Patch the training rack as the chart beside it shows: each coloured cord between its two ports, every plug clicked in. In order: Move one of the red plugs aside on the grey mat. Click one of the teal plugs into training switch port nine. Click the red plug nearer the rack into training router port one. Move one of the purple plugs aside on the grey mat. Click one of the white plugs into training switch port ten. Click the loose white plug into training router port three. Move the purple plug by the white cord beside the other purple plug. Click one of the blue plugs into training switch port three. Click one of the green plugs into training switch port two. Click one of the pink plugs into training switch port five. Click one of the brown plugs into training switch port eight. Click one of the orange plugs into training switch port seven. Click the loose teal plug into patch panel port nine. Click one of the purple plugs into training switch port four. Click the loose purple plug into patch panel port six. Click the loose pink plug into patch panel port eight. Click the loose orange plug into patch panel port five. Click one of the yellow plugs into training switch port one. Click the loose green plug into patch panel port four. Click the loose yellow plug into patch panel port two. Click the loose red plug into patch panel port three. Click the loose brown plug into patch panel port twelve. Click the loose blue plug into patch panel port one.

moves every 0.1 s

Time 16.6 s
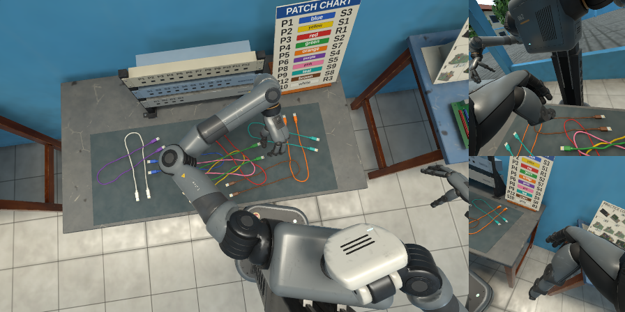C578 R675747274470595496494502600096t517487622i529606623m506607625r482607621e667715168 L534741306481592465440517578019t517471624i525436625m506435625r487460567e463711289

L484515513497524502500e516484519
L484516513497525502500e515472520
L484516514497526503500e519457523
L484515514498525503500e521452521
L484515513499525504500e524459518
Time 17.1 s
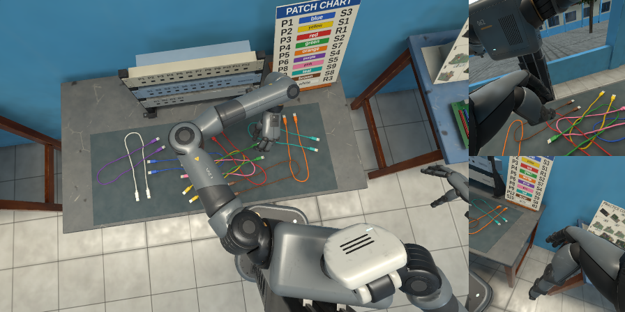C578 R676747274470595496494502600096t517487622i529606623m506607625r482607621e667715168 L525750314462588474481520596019t517471624i525436625m506435625r487460567e472694300

L483516513499525504500e525468514
L483516512499525504500e525475512
L483517512499525504500e522484509
L483517512499526505500e519490507
L483517511500525505500e515492505
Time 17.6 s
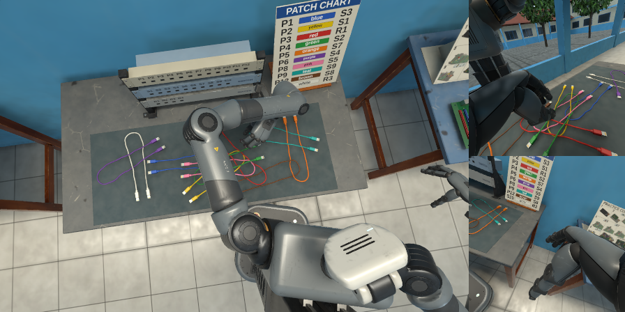C578 R676747274470595496494502600096t517487622i529606623m506607625r482607621e667715168 L515757321448585491520523595019t517471624i525436625m506435625r487460567e484682306

L483517511501525504500e514490504
L484518511501526504500e516489504
L483518511501526505500e514490503
L483518511501526505500e508497502
L483519510502526504500e499502500
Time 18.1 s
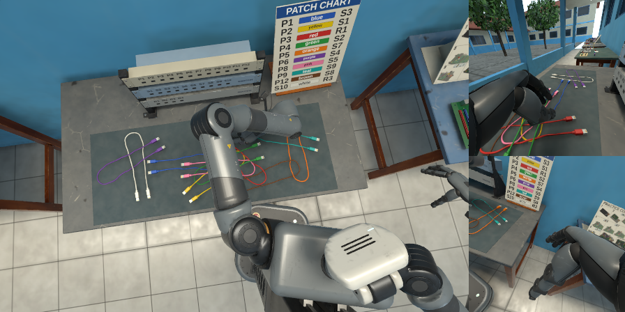C578 R676747274470595496494502600096t517487622i529606623m506607625r482607621e667715168 L504767329443579521563526573020t517471624i525436625m506435625r487460567e491678308

L483521509502526503500e498505500
L484523509503525503500
L487524508503525504500
L489525506503525503500
L491526505503524502500
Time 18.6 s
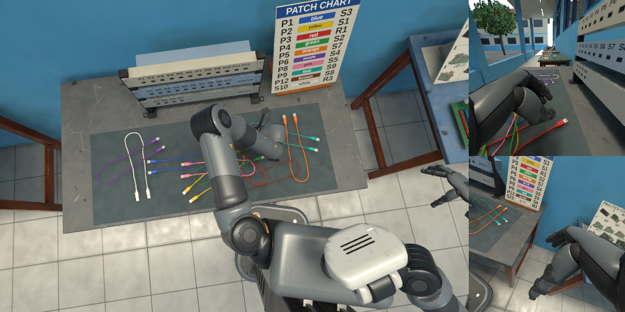C578 R676747274470595496494502600096t517487622i529606623m506607625r482607621e667715168 L496779335454575548587529539020t517471624i525436625m506435625r487460567e490681308

L495528503502518501500
L498527502502511500500
L500520501501505500500
L500511499
L500504499
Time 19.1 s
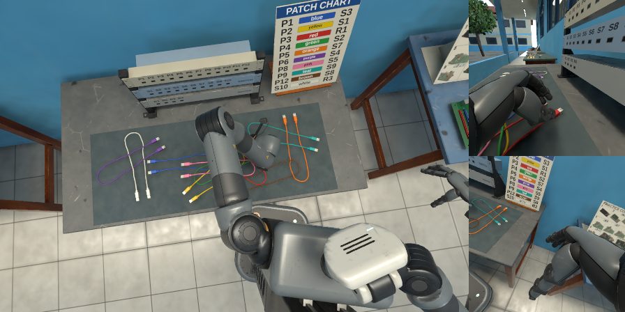C578 R676747274470595496494502600096t517487622i529606623m506607625r482607621e667715168 L495788337460573556592529527020t517471624i525436625m506435625r487460567e492688309

hold
hold
hold
L497504504
L492508509500499499500
L490513511499498499500
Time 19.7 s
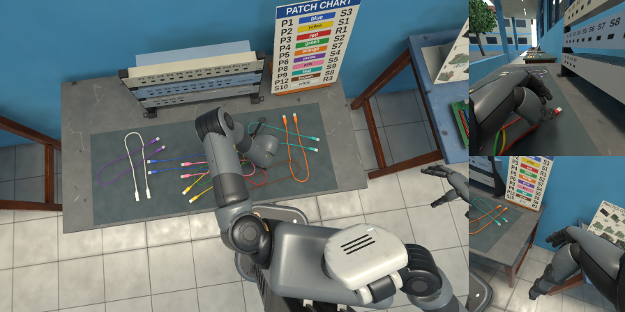C578 R676747274470595496494502600096t517487622i529606623m506607625r482607621e667715168 L494790338461573555592529528020t517471624i525436625m506435625r487460567e492689309

L490517511499498499500e497514499
L493518507e492519497
L496515504e494517497
L498510501
L500507500
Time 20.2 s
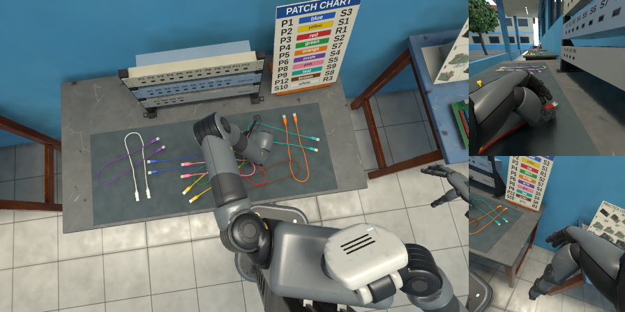C578 R675747274470595496494502600096t517487622i529606623m506607625r482607621e667714168 L491798342460574554591528529020t517471624i525436625m506435625r487460567e490696308

hold
hold
hold
L500502501
L501503501t500501500
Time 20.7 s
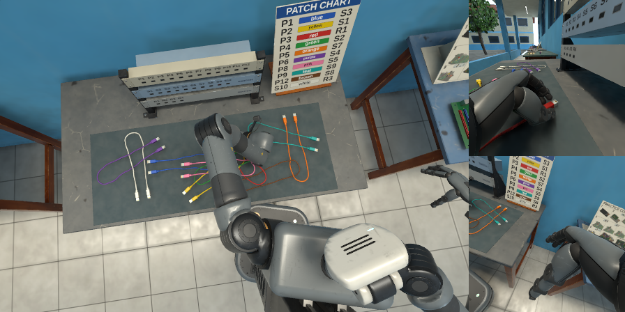C578 R676747274470595496494502600096t517487622i529606623m506607625r482607621e667715168 L491799342460574554592528529018t517470623i525436625m506435625r487460567e490697308

L501503501
hold
Lt499504501
hold
Lt499501501i500504500m500503500
L499503501t499498501i499506500m500505500
Li499507500m500506500
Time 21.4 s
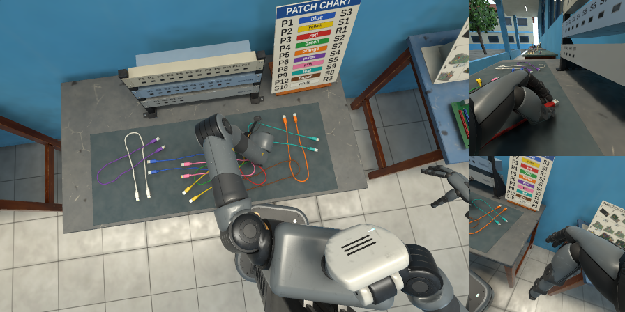C578 R676747274470595496494502600096t517487622i529606623m506607625r482607621e667715168 L491800342461574554592528529013t518468623i525439625m506437625r487460567e491698308

L498504501t499497500i499507499m500506499
Lt499496500i499507499m500506499
Lt499500500i500502499
Lt499497499i500503499m500502499
L498505502t500491497i500505498m500504498r500500498
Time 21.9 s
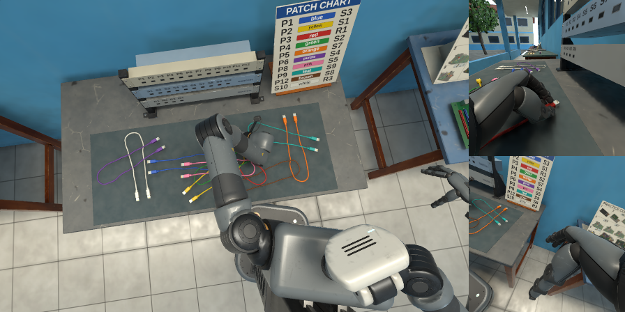C578 R676747274470595496494502600096t517487622i529606623m506607625r482607621e667715168 L491800342460574554592528529008t518466624i524443625m506441625r487460567e491698308

Lt501484495i499508497m500507497r500500497
Lt501484494i499510496m500508496r500500497
Lr500500497
L499504501i499511496m500508496r500500497
Lt501486495r500500497
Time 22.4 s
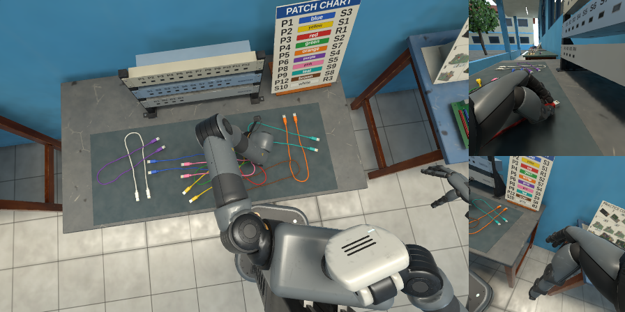C578 R676747274470595496494502600096t517487622i529606623m506607625r482607621e667715168 L491800342460574554591528529005t518464623i524443625m506441624r487460562e491698308

L499502501m500508497r500500497
L499494501
L499482500499501500500r500499497
L500467495500508500500i500506498m500510496
L502457488500515500500t500492497i500499500m500508496
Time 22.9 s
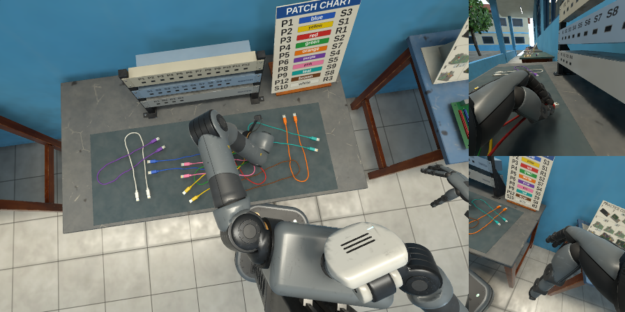C578 R676747274470595496494502600096t517487622i529606623m506607625r482607621e667715168 L491790341465574557594528521002t518463622i524450623m506441625r487459558e488691307

L511457482500521500500t501491497i500499500m500509496r500499499
L522465480501524500500t501489497i500501500
L535478486501524501500t501487496i500502499m500510495r500499499
L546489493500524501500t500486495i500503499r500499499
L551496497500525501500t500488496
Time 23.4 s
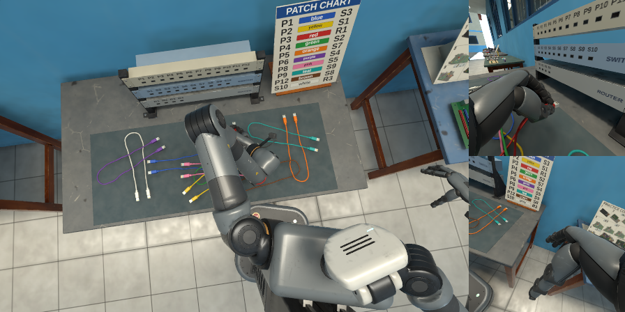C578 R675747274470595496494502600096t517487622i529606623m506607625r482607621e667715168 L506776334489574566595528484002t518463623i524449623m506441625r486458556e487677306

L551499499501525500500t500490497i500502500m500509496
L550500499501525500500t500489496i500502499m500510495e520503506
L550500499500525500500t499490497i500501500m500509496e516504504
L550500499500525500500t500488496i500502499m500510495e515504503
L550500500500525500500t500487495m500511495e515500503
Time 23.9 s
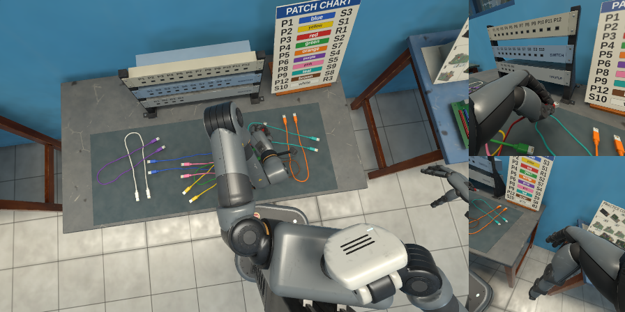C578 R675747274470595496494502600096t517487622i529606623m506607625r482607621e667715168 L538776334523574563574528440002t518463623i524449623m506441625r486457556e498678310

L551500500500525500500t500486495i500503499e516500502
L551500500500525500500m500512494e517499501
L550500499500525500500e517496501
L550499496501525500500e518495501
L548501488500525499500e518499500
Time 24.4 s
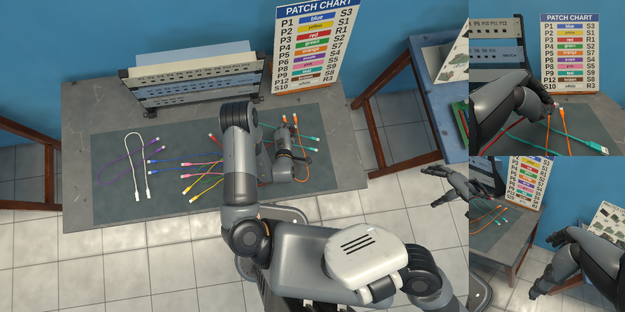C578 R676747274470595496494502600096t517487622i529606623m506607625r482607621e667715168 L566776331549574547540529413001t518463623i524449624m506441625r486457556e508677310

L545503480500526499500e515501500
L539503471500526500500e510504500
L533504464500525500500e505507501
L527506459500525500500e504510501
L524507457500525500500e504510501
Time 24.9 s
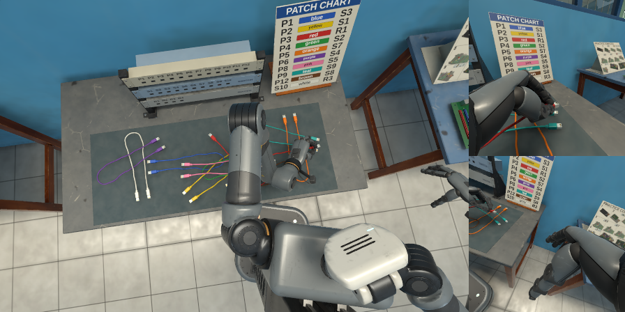C578 R676747274470595496494502600096t517487622i529606623m506607625r482607621e667715168 L585779312565574519496529404001t518463623i524449624m506441625r486457556e514680311

L523509456500525500500e505511501
L523511458500525500500e509512500
L522519461500525500500e512514501
L518526468499523500500e513521499
L511529480499516500500e507524499
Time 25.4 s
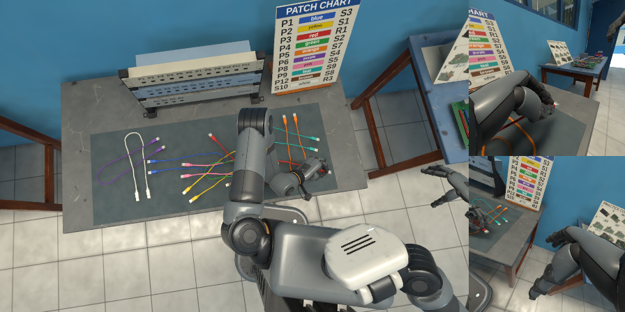C578 R676747274470595496494502600096t517487622i529606623m506607625r482607621e667715168 L596788291567573490456529415001t518463623i524449624m506441625r486457556e519688311

L504527492499509500500e501523499
L501519498e499517499
L500510500
L500504500t499489496i500501500
Lt499491497i500499500m500511495
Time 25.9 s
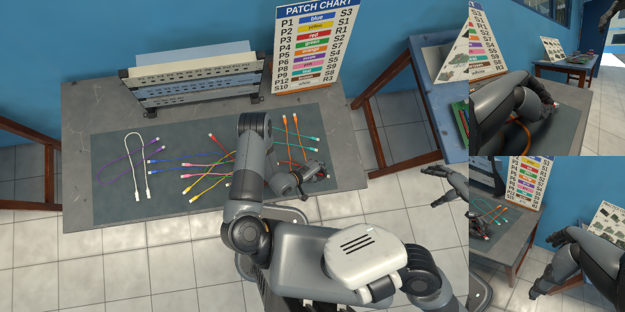C578 R676747274470595496494502600096t517487622i529606623m506607625r482607621e667715168 L597795289567573486452529417001t518463623i524449624m506441625r486457556e520696310

hold
hold
L499503501
L499507501
L500507500
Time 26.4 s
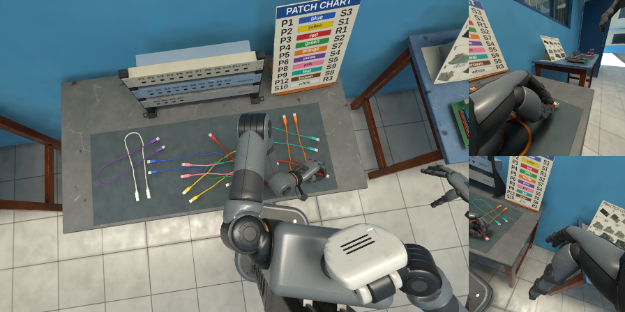C578 R676747274470595496494502600096t517487622i529606623m506607625r482607621e667715168 L597797290567573486452528417002t518463623i524448624m506441625r486457556e520697310

L500506499
L500504500
L500503500
hold
Lt499490497m500511494
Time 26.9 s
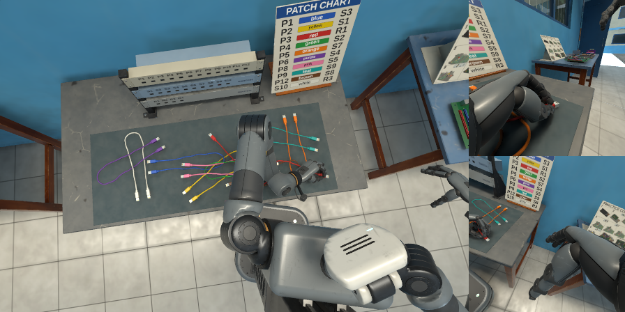C578 R676747274470595496494502600096t517487622i529606623m506607625r482607621e667715168 L597799290567573486452529417002t518463623i524448624m506441625r486457556e520699310

Lt499488496i500501500m500512494
Lt500486495m500513493
Lt500489496m500510495
Lt500496499m500503499
Lt500501500i500499500m500499500
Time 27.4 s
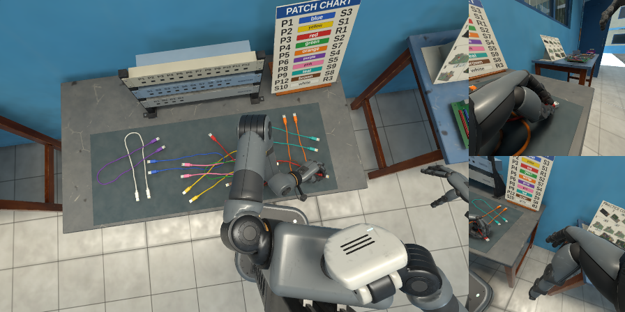C578 R676747274470595496494502600096t517487622i529606623m506607625r482607621e667715168 L597799290567573486452529417003t518464623i524448624m506441625r486457556e520699310

L500500500t500502500i500498500m500499500
Lt500502500i500497500m500498500
Lt500502500i500497500m500498500
Lt500505500i501492500m500495499r500501502
Li501491500r500501505
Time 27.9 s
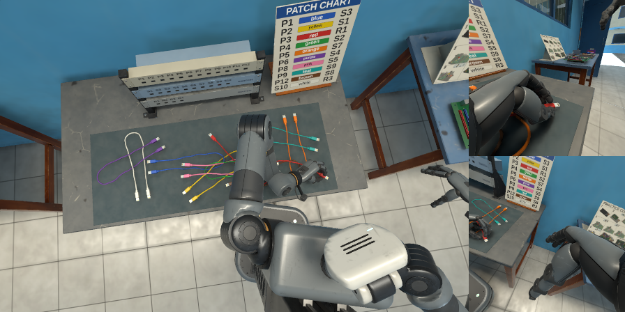C578 R676747274470595496494502600096t517487622i529606623m506607625r482607621e667715168 L597799290567573486452528417013t518469623i525442624m506436624r487458557e520699310

Li501492501m500498500r500501505
Lt499502500r500501505
Li500498501r500501505
Li500499500r500501505
L500499500i500499500
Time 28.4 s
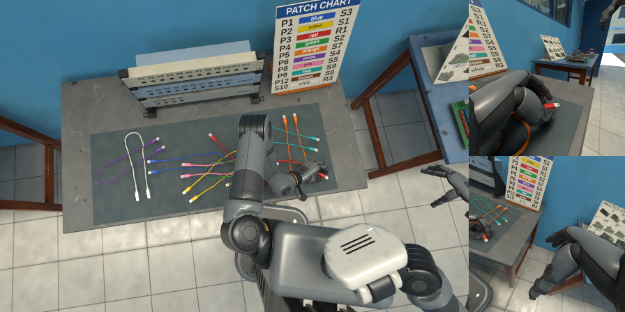C578 R676747274470595496494502600096t517487622i529606623m506607625r482607621e667715168 L597799290567573486452528417020t517471623i525436625m506435625r487460566e520699310

L500498500
L500498500
hold
hold
L500490500
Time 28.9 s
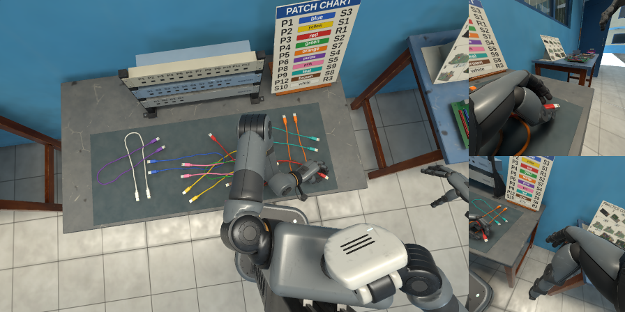C578 R676747274470595496494502600096t517487622i529606623m506607625r482607621e667715168 L597798290567573486452528417020t517471623i525435625m506435625r487460566e520699310

L500478500
L500465500
L497457501
L487460509
L476469518501501499500e465468498
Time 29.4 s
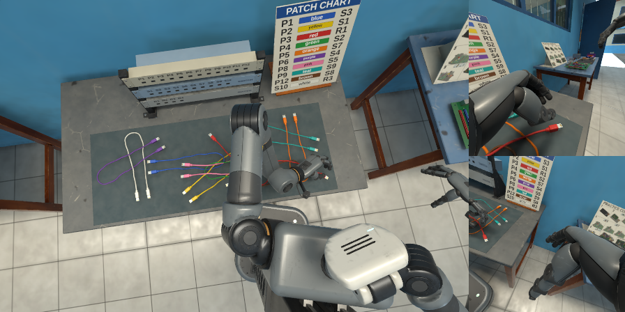C578 R676747274470595496494502600096t517487622i529606623m506607625r482607621e667715168 L593779292567573486452529417020t517471623i525435625m506435625r487460566e515681311

L465482526e445481496
L459492531500501500500e437491491
L458498533e444492488
L461499535e455493486
L472498539499501500500e464497486
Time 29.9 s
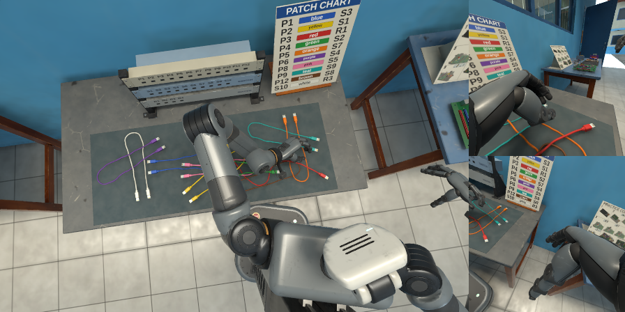C578 R675747274470595496494502600096t517487622i529606623m506607625r482607621e667715168 L573775309567573486451529418020t517472623i525435625m506435625r487460566e487675306

L486499544e472504489
L507499544e486513496
L524502541e499521503
L531512534e510530508
L529521527e518532510
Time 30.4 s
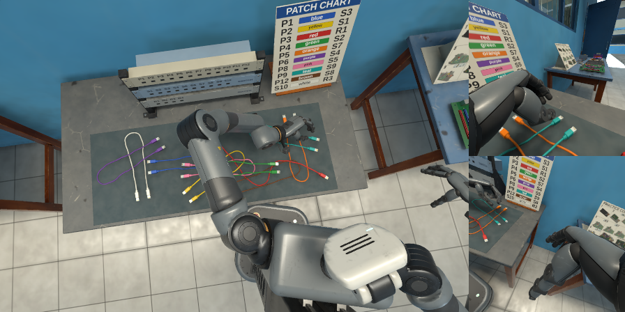C578 R676747274470595496494502600096t517487622i529606623m506607625r482607621e667715168 L581779331567573485450528418020t517472623i525435625m506435625r487460566e481683305

L519526515501500500500
L508525505
L502518501
L500510500
L500504500
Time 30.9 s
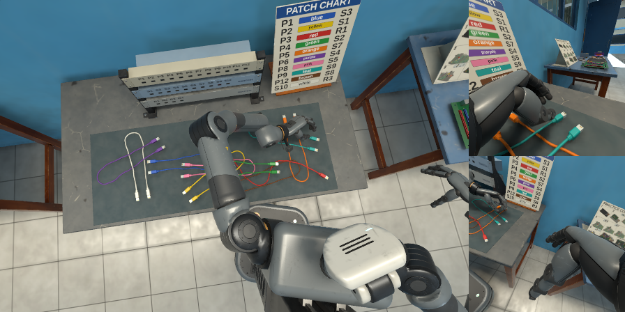C578 R675747274470595496494502600096t517487622i529606623m506607625r482607621e667716168 L584788334567573485450529418020t517472623i525435625m506435625r487460566e488694307

L501501499
hold
hold
L505504497500500501500
L510509495500501503500
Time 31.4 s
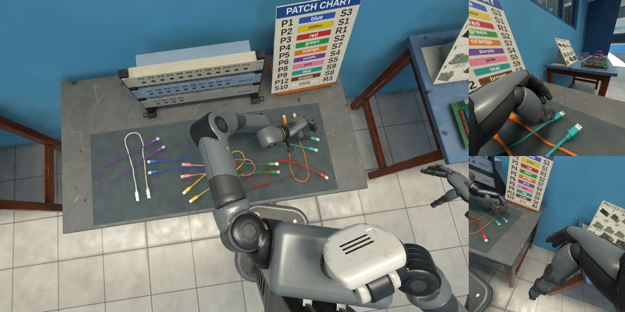C578 R675747274470595496494502600096t517487622i529606623m506607625r482607621e667716168 L586790332566574485450528418020t517472623i525435625m506435625r487460566e488695307

L513515493501501504500
L513519493501501504500
L510520495500501503500
L505517498
L501512499
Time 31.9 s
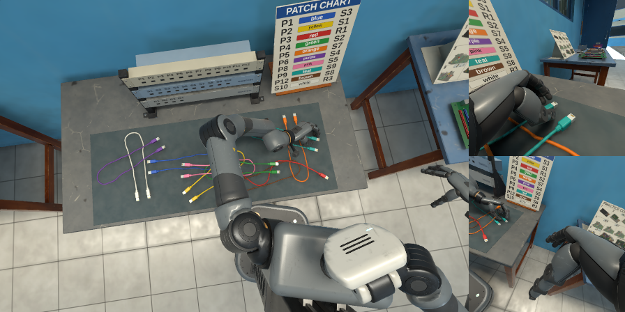C578 R676747274470595496494502600096t517487622i529606623m506607625r482607621e667716168 L591799330562577484447526420020t517472623i525435625m506435625r487460566e494702308

L500507500
L500504500
hold
hold
Lt499500501i500502500m500503500
L500503500t499498501i500505500m500505500
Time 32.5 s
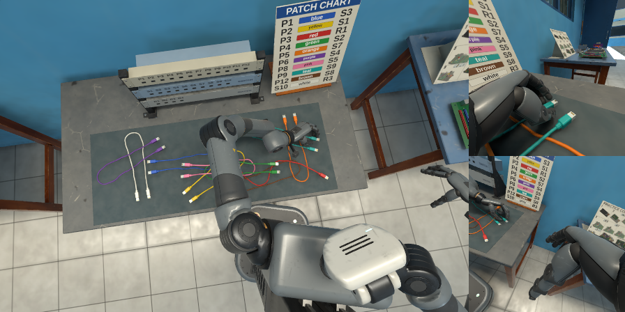C578 R675747274470595496494502600096t517487622i529606623m506607625r482607621e667716168 L590800330562577484447526420017t518470623i525436625m506437625r487460566e494703308

Lt499497501m500505500
L501503501501500500500t498496500i500505500m500505500
L501503501t498495500i500505500m500506500
Lt498495500i500505500m500506500
Lt498500500i500505500m500501500
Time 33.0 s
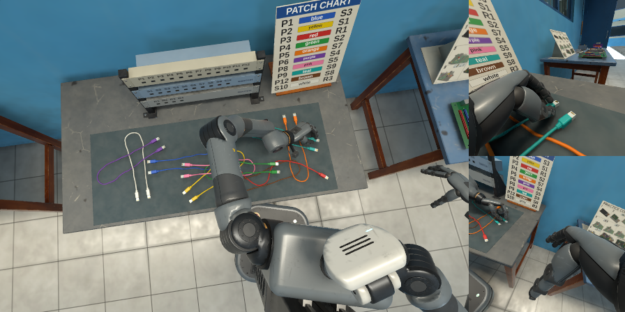C578 R675747274470595496494502600096t517487622i529606623m506607625r482607621e667716168 L590800330562577485447527420007t519467625i524444625m506443626r487460566e494703308

Li499505500m500500499
Lt499491497i500503499m500505498
Lt500484495i500505497m500509496r500500497
Lt500479493i499507496m500510495
Lt501481494r500500497
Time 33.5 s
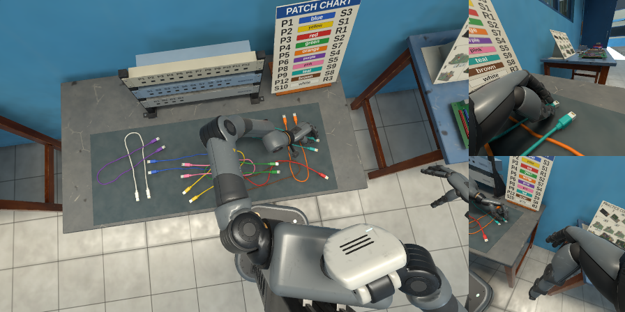C578 R676747274470595496494502600096t517487622i529606623m506607625r482607621e667716168 L591800330562577485447527420005t518465624i524444625m506443625r487460564e494703308

Li499509497m500510496r500500497
Lr500500497
L500503500r500500497
hold
Li499509496r500499497
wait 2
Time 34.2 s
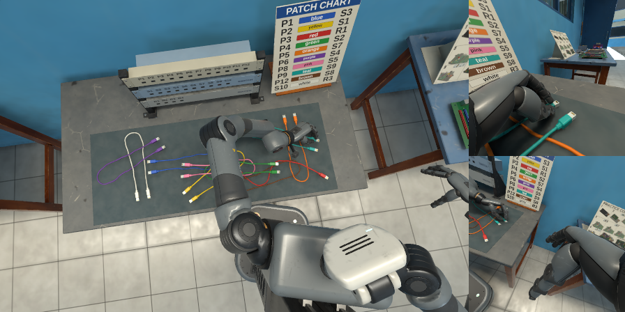C578 R675747274470595496494502600096t517487622i529606623m506607625r482607621e667716168 L591800330562577485447527420005t518465624i524444625m506443625r487459558e494703308

L500493500r500499498
L500482499500499500500e493485500
L500470499500491499500t500486495i500504498r500499499e481487496
L500464497500483499500t500489496i500501500m500510495e481486496
L499464496500477499500t500488496m500511495e507467505
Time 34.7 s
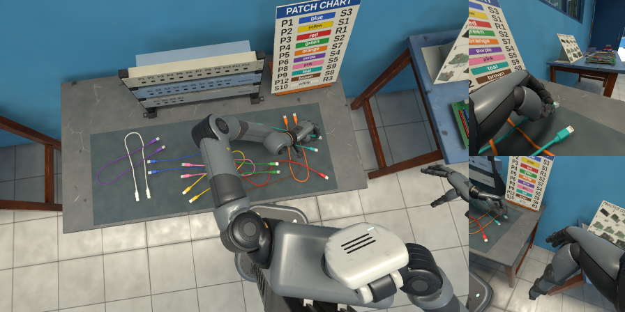C578 R676747274470595496494502600096t517487622i529606623m506607625r482607621e667715168 L591788330564576493458527414002t519464624i524449623m506442626r486458556e488698307

Re500500500 L497467497500474499500t500486495m500512494e533452511
L488473500501472500500t500485494i500502499e533457507
L479478502501472500500t500484494i500503499m500513493e523470502
L472483502501472499500e514484500
L469485502502472499500e507494500
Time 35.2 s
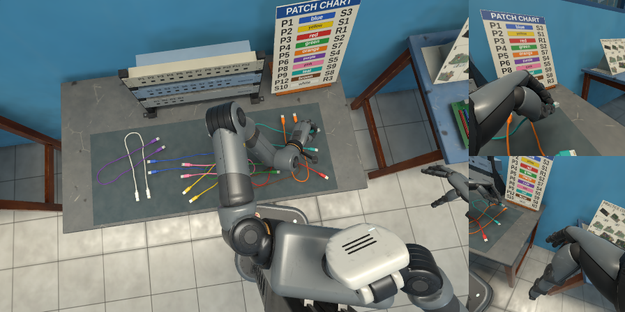C578 R676747274470595496494502600096t517487622i529606623m506607625r482607621e667715168 L583774331560576525504528404001t519463623i524449623m506442626r486457556e500679310

L468488502502472500500
L470490503501472500500
L470491503501472500500
L470490503502472500500
L470490503502472499500
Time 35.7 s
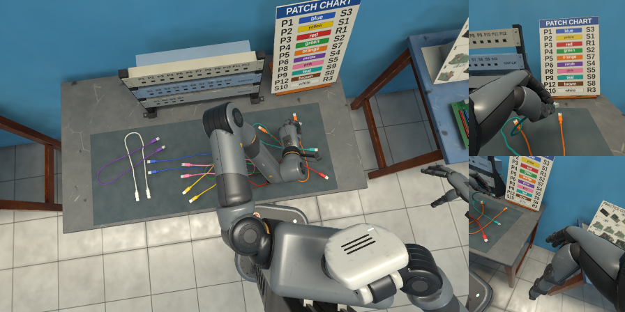C578 R676747274470595496494502600096t517487622i529606623m506607625r482607621e667715168 L565769334539576553551530419001t519463623i524449623m506442626r486457556e498682310

L470491503501472499500e506501501
L471491504501472500500e513491502
L472490504502472500500e516490501
L472490504502472500500e514490500
L471489505501472501500e505491500
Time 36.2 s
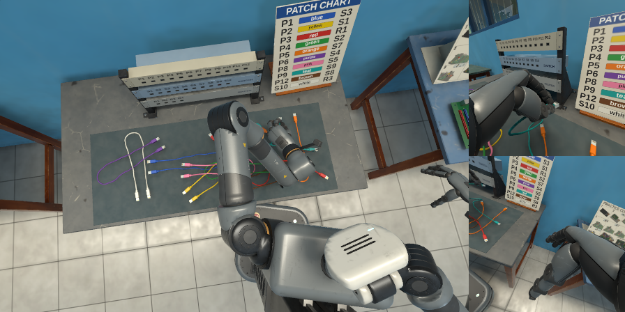C578 R676747274470595496494502600096t517487622i529606623m506607625r482607621e667715168 L549764336511575566581531451001t519463623i524449623m506442626r486457556e502679310

L471489506501472501500e496499500
L469489507501472500500
L462488508501481500500
L453486509501491500500
L449485508501497500500t498487495i500501499
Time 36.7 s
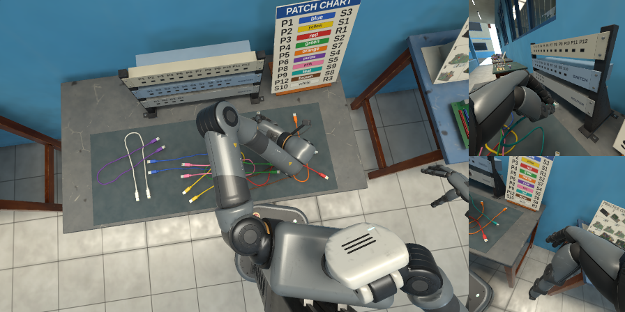C578 R676747274470595496494502600096t517487622i529606623m506607625r482607621e667715168 L527758340482574565594533489001t519463623i524449623m506442626r486457556e492675308

L447484508t498490497i500499500m500511494
L447485512
L449487516
L457492525
L465496534t499487495i500501500m500511494
